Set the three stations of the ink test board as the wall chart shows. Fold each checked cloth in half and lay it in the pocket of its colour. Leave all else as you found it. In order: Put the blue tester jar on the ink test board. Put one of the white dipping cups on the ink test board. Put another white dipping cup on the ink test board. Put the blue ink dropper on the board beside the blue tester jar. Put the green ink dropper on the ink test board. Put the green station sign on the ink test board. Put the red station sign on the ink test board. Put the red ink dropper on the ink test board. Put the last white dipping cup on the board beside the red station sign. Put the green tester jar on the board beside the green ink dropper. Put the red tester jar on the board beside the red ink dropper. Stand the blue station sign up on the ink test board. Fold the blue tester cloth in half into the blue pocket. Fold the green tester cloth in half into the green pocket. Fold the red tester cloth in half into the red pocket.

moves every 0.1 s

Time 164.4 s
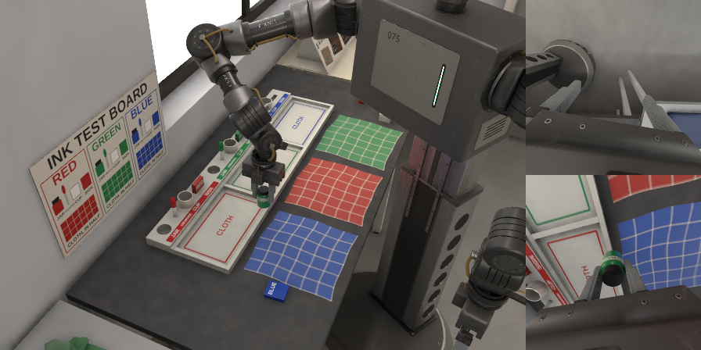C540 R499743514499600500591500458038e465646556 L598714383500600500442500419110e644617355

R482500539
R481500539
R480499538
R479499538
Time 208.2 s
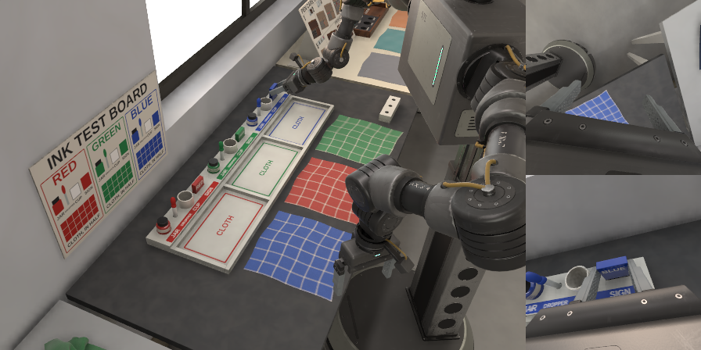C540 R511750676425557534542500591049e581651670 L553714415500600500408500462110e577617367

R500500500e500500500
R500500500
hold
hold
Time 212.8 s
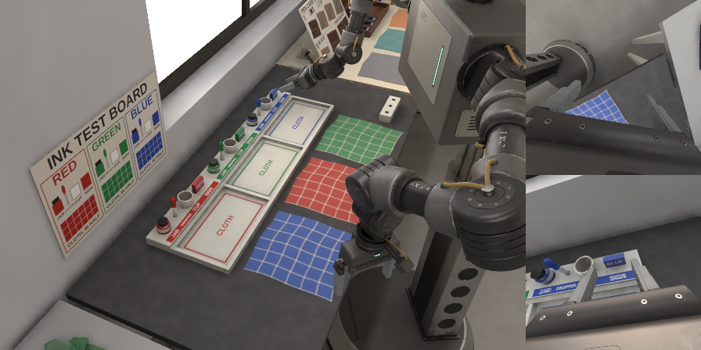C540 R521743672426557534542500591061e587646673 L553714415500600500408500462110e577617367

R500500495498503499500 L499501502500498500500
R500499488496505499500 L497503503500495500495
R499498480494508498500 L495505505500492500500
R498498474493510497500 L493507507500489500491
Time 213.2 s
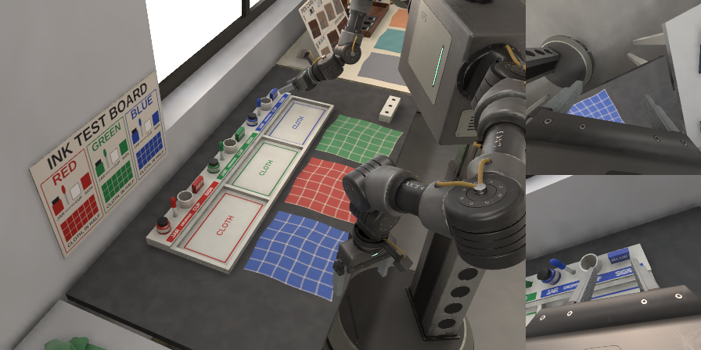C540 R521743666430561536549504587061e587646673 L551715417500600500411500455101e575618368

R498497469492513497500 L492508509500487500500
R499497465490514496497 L492508510500486500495
R499497463489515496500 L491508510500485500500
R499497464490515496500 L492509510500485500496
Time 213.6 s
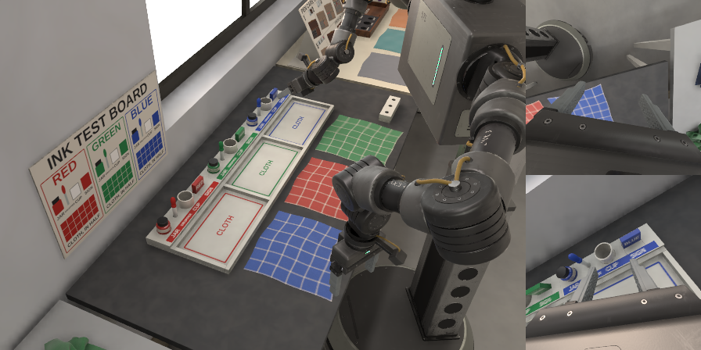C540 R520742653440569540565513575058e583646672 L548718421500600500422500438092e569619371

R499498468491513496500 L493508509500487500500
R499498473492511497500 L494506507500489500500
R500498477493510497500e484507492 L494505506500491500496
R501499478494509497500 L495505506500491501500
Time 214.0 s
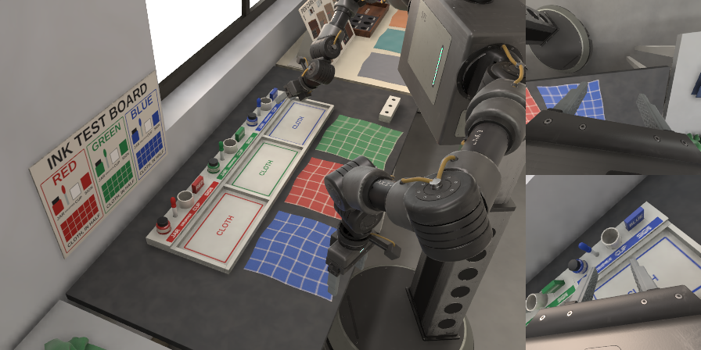C540 R519741642449575541576517563058e578648670 L546721424500600500432500427088e564621374

R501499479494509497500 L495505507500491501500
R502501479494509497500 L495506506500491500500
R501501479494510497500e469525475 L494506506500491500496
R501501477493510496500e459515471 L494506506500491500500
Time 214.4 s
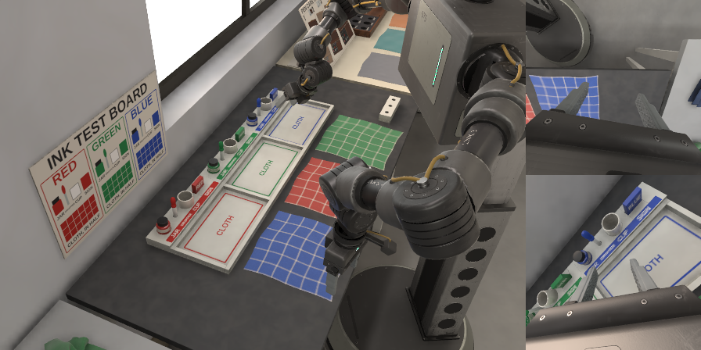C540 R520740633455580540583520552058e570657663 L544723426500600500441500419084e561622376

R499500475493511496500e445497468 L494506507500490500500
R500501472493512496497e437481465 L494507508500489500495
R500500469492514495500e438473462 L492507509500487500500
R501499467491516495500e449477463 L491508510501485500496
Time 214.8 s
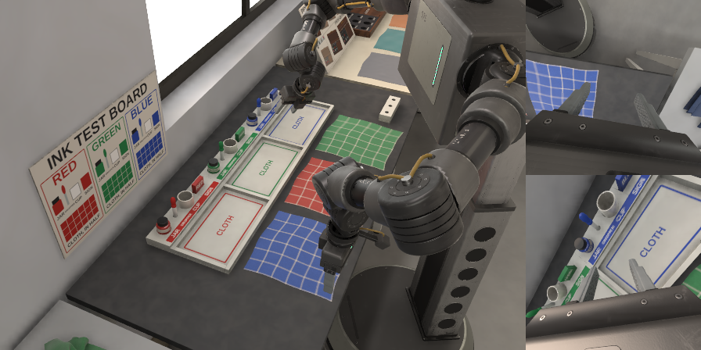C540 R519740621465586536591522536055e548652651 L541726429500600500455500411075e556624379

R501500465491516495500e459483466 L492509510501485500500
R502501462490516495500e466485467 L493509510500485500496e487504511
R502501461490515495500e470484469 L492508510500485500500
R502501461490515495500e474483471 L491508511500485500496
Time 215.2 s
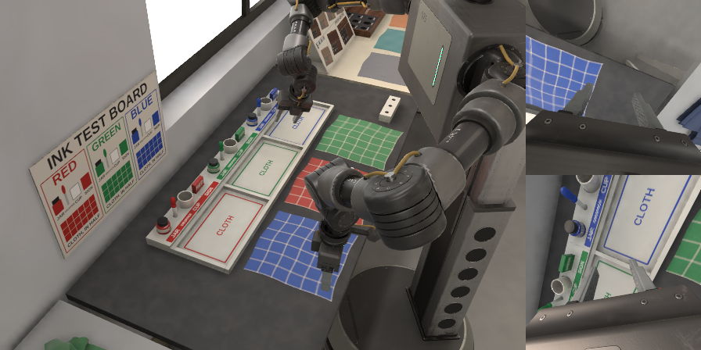C540 R520740607477592531597520513055e534646638 L538730433500600500475500403067e552626383

R502502461490515495497e477483473 L491509511500485500500
R502502460489515495500e482486476 L491509510500485501495
R502502461489515495500 L491509510500485501500
R502502461489515496500 L492509510500485500496
